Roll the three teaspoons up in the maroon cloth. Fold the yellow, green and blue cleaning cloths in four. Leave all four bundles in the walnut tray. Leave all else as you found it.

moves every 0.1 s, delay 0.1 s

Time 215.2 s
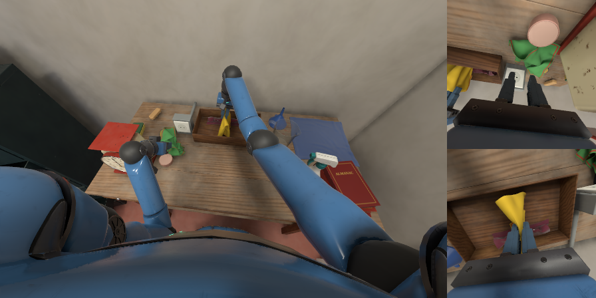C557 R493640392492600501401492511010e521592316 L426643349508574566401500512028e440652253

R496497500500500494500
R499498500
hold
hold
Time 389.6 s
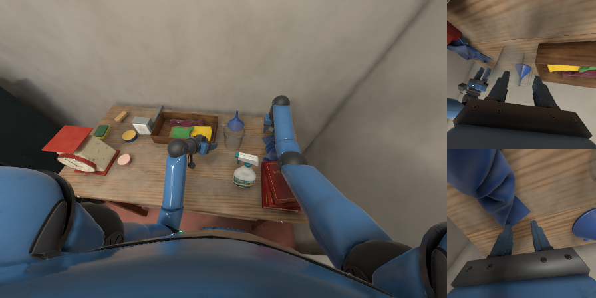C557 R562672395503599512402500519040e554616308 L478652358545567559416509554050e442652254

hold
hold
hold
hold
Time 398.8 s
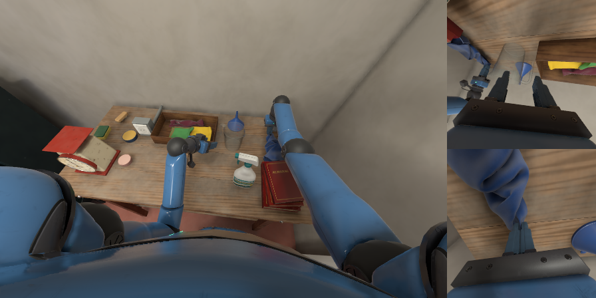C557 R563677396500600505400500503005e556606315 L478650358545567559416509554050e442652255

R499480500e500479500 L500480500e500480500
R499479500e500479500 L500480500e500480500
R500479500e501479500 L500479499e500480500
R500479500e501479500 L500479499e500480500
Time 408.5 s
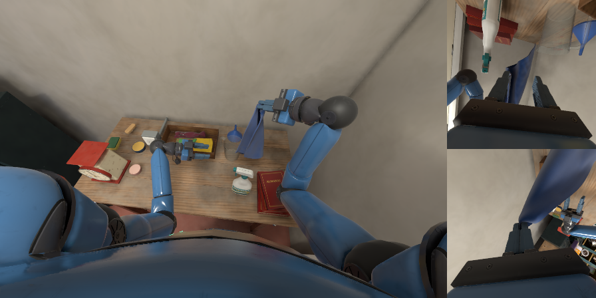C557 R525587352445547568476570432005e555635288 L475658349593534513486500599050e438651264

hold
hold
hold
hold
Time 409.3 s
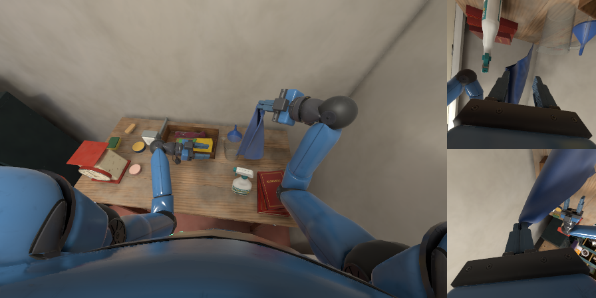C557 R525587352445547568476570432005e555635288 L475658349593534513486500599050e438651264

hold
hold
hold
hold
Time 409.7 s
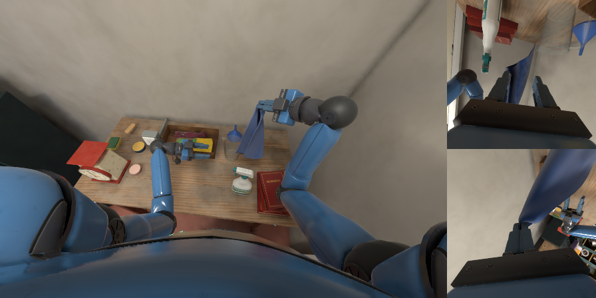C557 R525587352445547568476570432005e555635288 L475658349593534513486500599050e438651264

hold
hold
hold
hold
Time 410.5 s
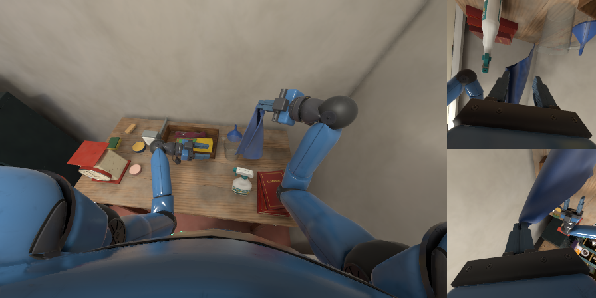C557 R525587352445547568476570432005e554635288 L474658349593534513486500599050e437651264

B499534501
B499541501
B499547501
B498550501
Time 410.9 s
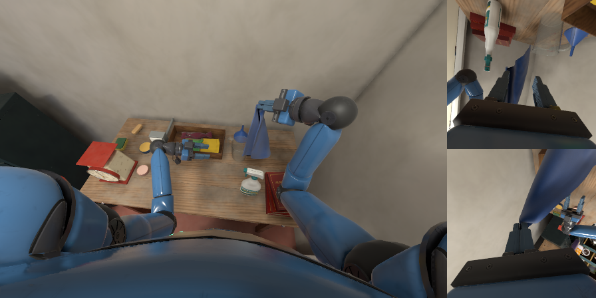C557 R525587352444547568476569432005e554635288 L474658349593534513486500599050e437651264

R500499500 B498552501
B498553501
B499552500
B499549500
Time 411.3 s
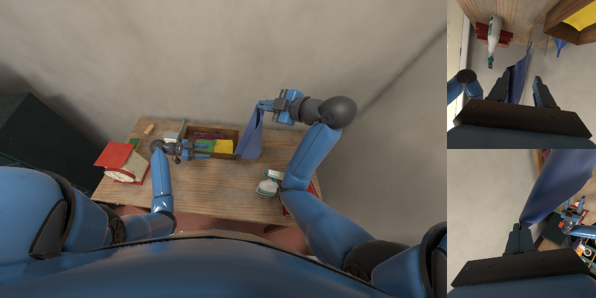C557 R525587352445547568476569432005e552635289 L475658349593534513486500599050e435651265

B499544501
B499538501
B499531501
B499522500
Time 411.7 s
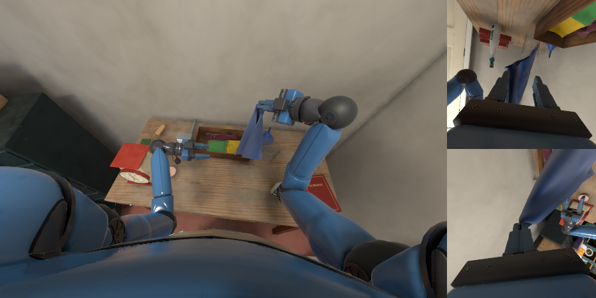C557 R526587352445548568476570432005e555635288 L475658349593533513486500599050e438651264

B499512500
hold
hold
hold
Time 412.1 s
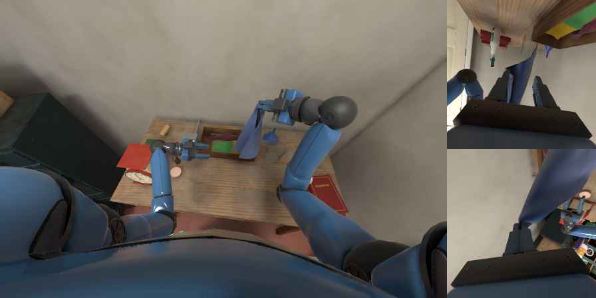C557 R526587352445547568476570432005e556635288 L475658349593534513486500599050e438651264

hold
hold
hold
hold
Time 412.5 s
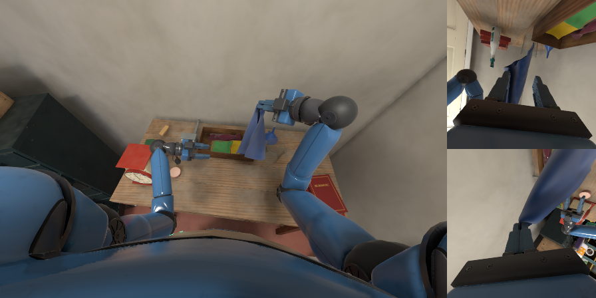C557 R525587352445547568476569432005e555635288 L475658349593534513486500599050e437651264

hold
hold
hold
hold
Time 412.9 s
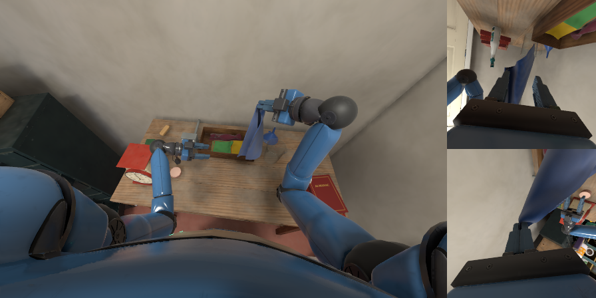C557 R525587352445547568476569432005e555635288 L475658349593534513486500599050e438651264

hold
hold
hold
hold
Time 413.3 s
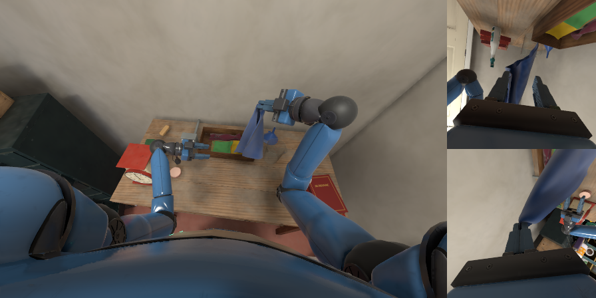C557 R526587352445547568476569432005e555635288 L475658349593534513486500599050e438651264

hold
hold
hold
hold
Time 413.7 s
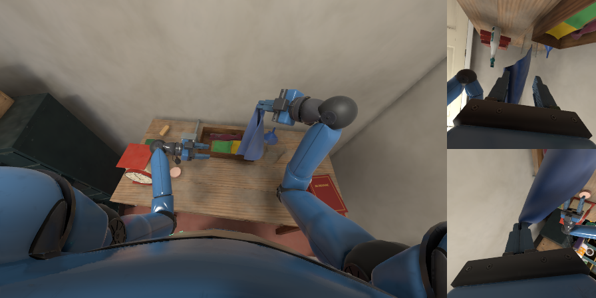C557 R525587352445547568476569432005e555635288 L475658349593534513486500599050e437651264

hold
hold
hold
hold
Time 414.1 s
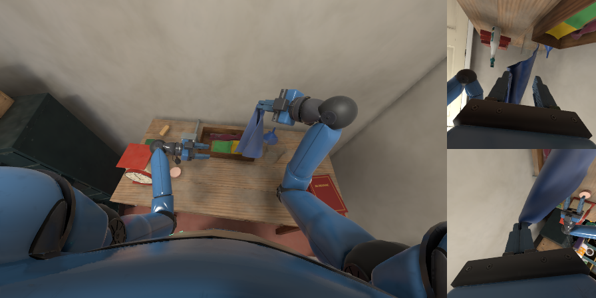C557 R525587352445547568476569432005e555635288 L475658349593534513486500599050e438651264

hold
hold
hold
hold
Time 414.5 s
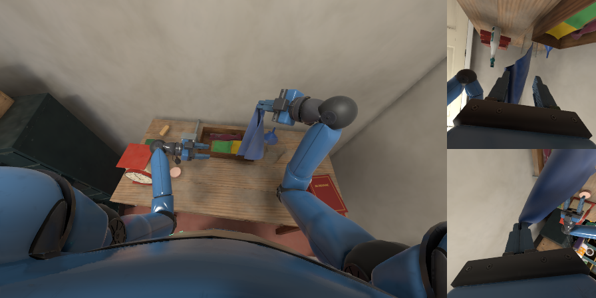C557 R525587352445547568476569432005e555635288 L475658349593534513486500599050e437651264

hold
hold
hold
hold
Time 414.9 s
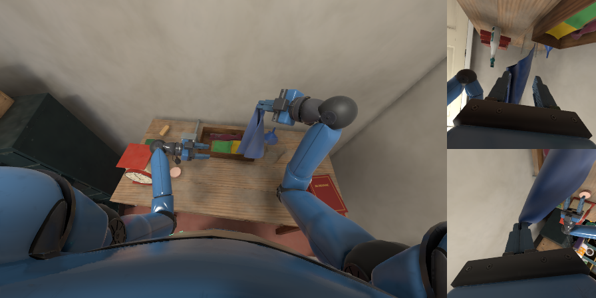C557 R525587352445547568476569432005e555635288 L475658349593534513486500599050e438651264

hold
hold
hold
hold
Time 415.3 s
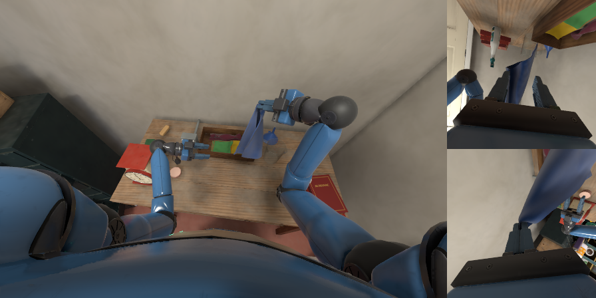C557 R525587352445547568476569432005e555635288 L475658349593534513486500599050e438651264

hold
hold
hold
hold
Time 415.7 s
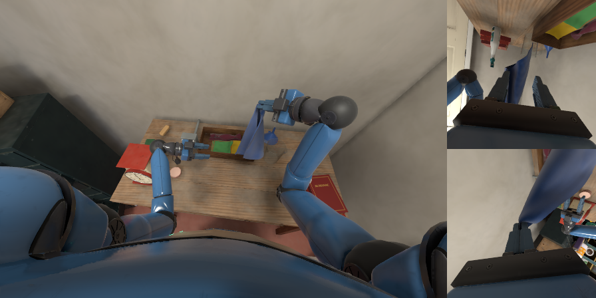C557 R525587352445547568476569432005e555635288 L475658349593534513486500599050e438651264

hold
hold
hold
hold
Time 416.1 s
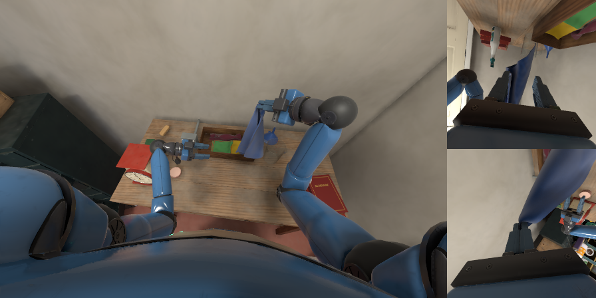C557 R525587352445547568476569432005e555635288 L475658349593534513486500599050e438651264

hold
hold
hold
hold
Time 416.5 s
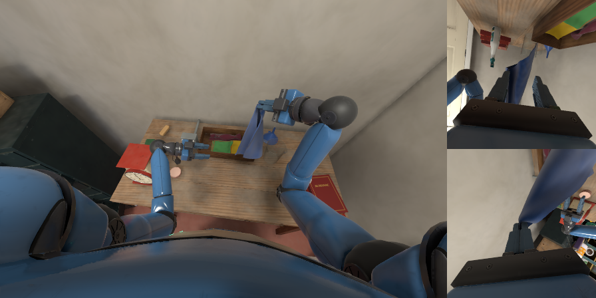C557 R525587352445547568476569432005e555635288 L475658349593534513486500599050e438651264

hold
hold
hold
hold
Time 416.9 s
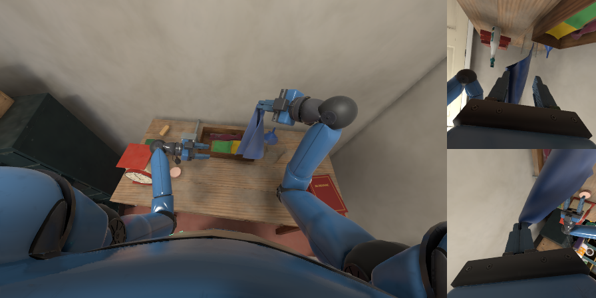C557 R525587352445547568476569432005e555635288 L475658349593534513486500599050e438651264

hold
hold
hold
hold
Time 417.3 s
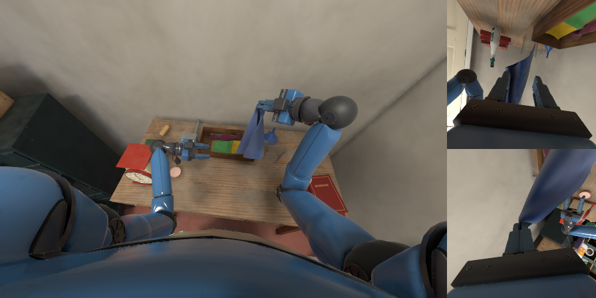C557 R525587352445547568476569432005e555635288 L475658349593534513486500599050e438651264

hold
hold
hold
hold
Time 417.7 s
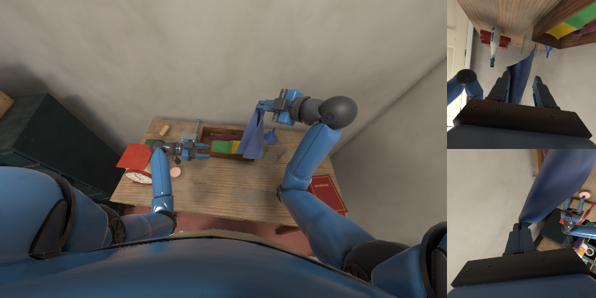C557 R525587352445547568476569432005e555635288 L475658349593534513486500599050e438651264

hold
hold
hold
hold
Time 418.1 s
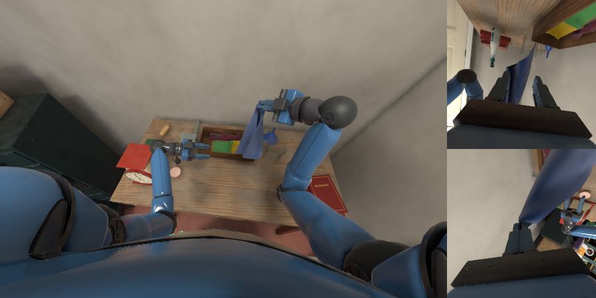C557 R525587352445547568476569432005e555635288 L475658349593534513486500599050e438651264

hold
hold
hold
hold
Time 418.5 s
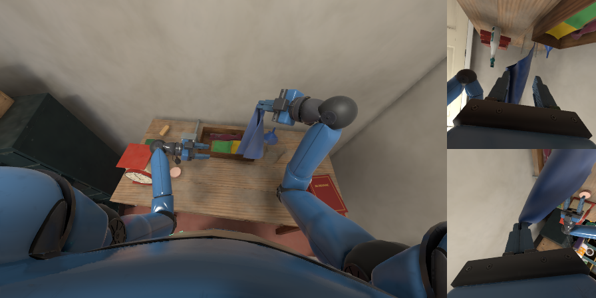C557 R525587352445547568476569432005e555635288 L475658349593534513486500599050e438651264

hold
hold
hold
hold
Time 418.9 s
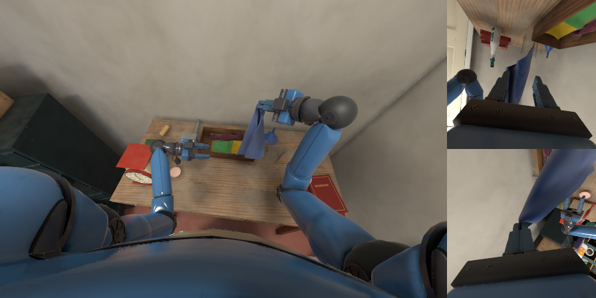C557 R525587352445547568476569432005e555635288 L475658349593534513486500599050e438651264

hold
hold
hold
hold
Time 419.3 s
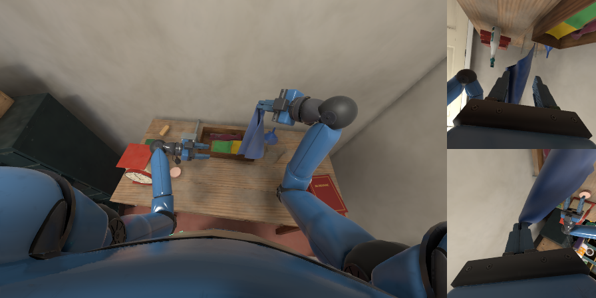C557 R525587352445547568476569432005e555635288 L475658349593534513486500599050e438651264

hold
hold
hold
hold
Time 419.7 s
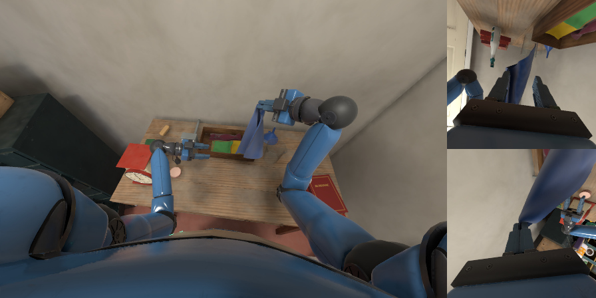C557 R525587352445547568476569432005e555635288 L475658349593534513486500599050e438651264

hold
hold
hold
hold
